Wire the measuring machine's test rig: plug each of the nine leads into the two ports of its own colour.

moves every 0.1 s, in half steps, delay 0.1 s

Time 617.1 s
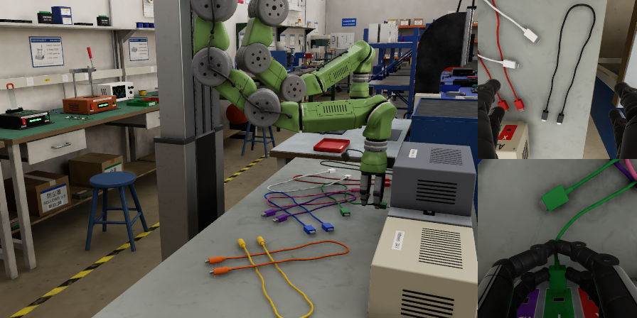C514 R593607546499600501543500590000t519495645i518504646m482515645r482484645e516540551 L614572670500600499541501591126t518574647i518426647m482426647r482574647e545537649

hold
R497498499
hold
hold
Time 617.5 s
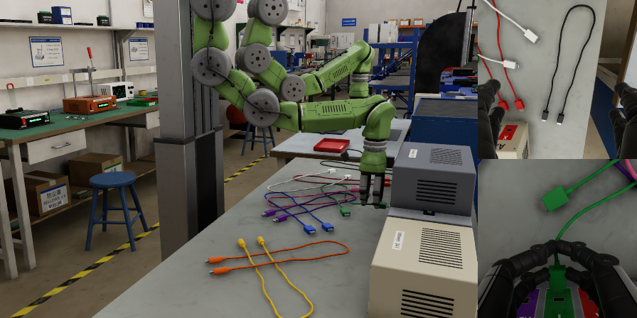C514 R592607546500600500543500590000t519495645i518504646m482515645r482484645e516540551 L614572670500600499541500591126t518574647i518426647m482426647r482574647e545537649

hold
hold
hold
R508500494
R519502489
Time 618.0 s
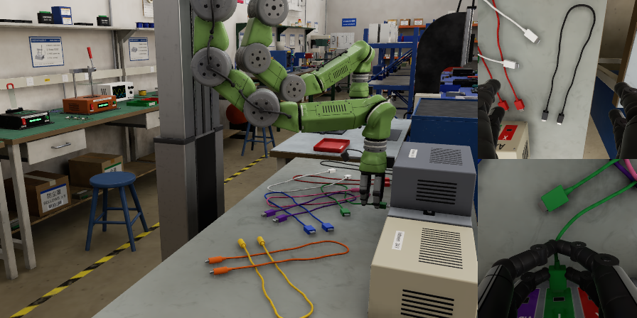C514 R593607546500600500543500590000t519495645i518504646m482515645r482484645e516540551 L614572670500600499541500591126t518574647i518426647m482426647r482574647e545537649

R519502489
R514500492
R510498493
R510498493
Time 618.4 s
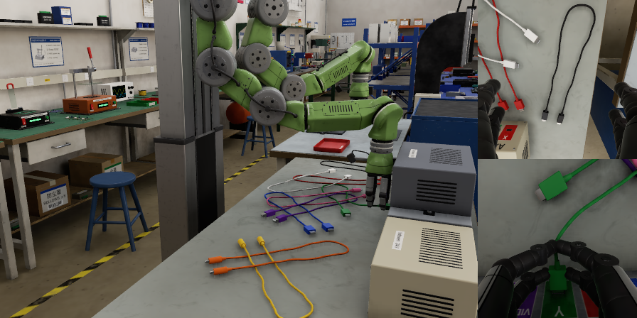C514 R596607544499600500543500590000t519495645i518504646m482515645r482484645e520539550 L614572670500600499541500591126t518574647i518426647m482426647r482574647e545537649

R511496495
hold
R506498495
hold
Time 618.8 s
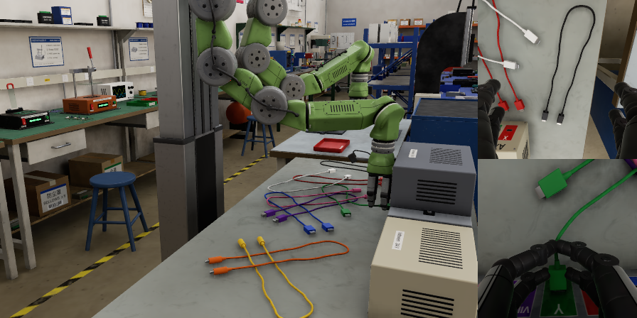C514 R597607544499600500543500590000t519495645i518504646m482515645r482484645e521538550 L613571670500600499541500591126t518574647i518426647m482426647r482574647e545537649

hold
hold
R508496494
R512496492
R518496492
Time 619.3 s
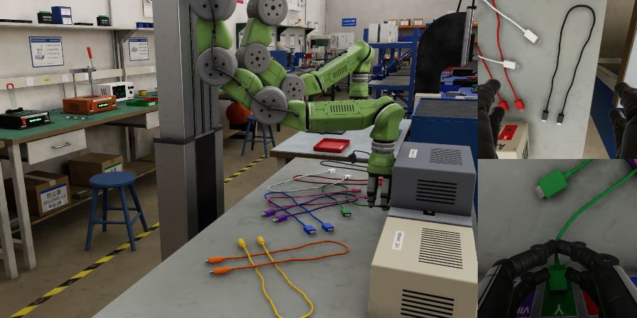C514 R597608544499600500542500591000t519495645i518504646m482515645r482484645e521538550 L614572670500600499541501591126t518574647i518426647m482426647r482574647e545537649

R522496490
R517496490
hold
R514498492
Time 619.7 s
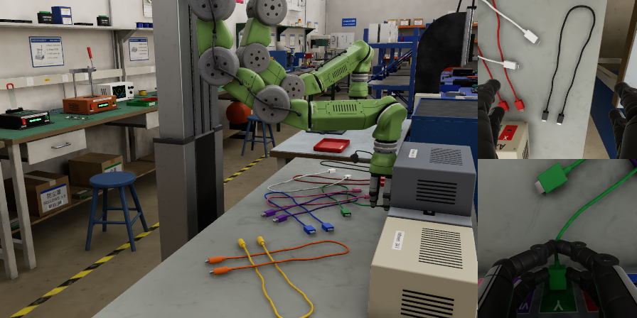C514 R598607543499600501542500591000t519495645i518504646m482515645r482484645e523538549 L613571670500600499541500591126t518574647i518426647m482426647r482574647e545537649

R512498492
R505498496e497506499
R497498499e489510500
R496498500
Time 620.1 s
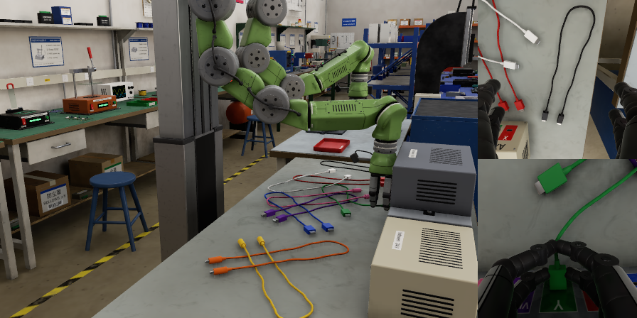C514 R598607543499600500543500591000t519495645i518504646m482515645r482484645e523538549 L613571670500600499541501591126t518574647i518426647m482426647r482574647e545537649

hold
hold
hold
R499500498m500460475r500540475
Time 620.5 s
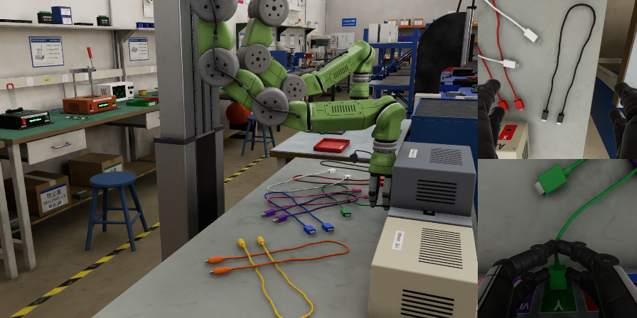C514 R598607544499600500543500590000t519495645i518504646m482515645r482484645e521539550 L614572670500600500541501591126t518574647i518426647m482426647r482574647e545537649

Rt500519488i500471480m500469483r500531483
Rt500500498i500496495m500489496r500512496
Rt500486501i500515500m500504501r500497501
R499500498t499483502i500518501m500506501r500495501
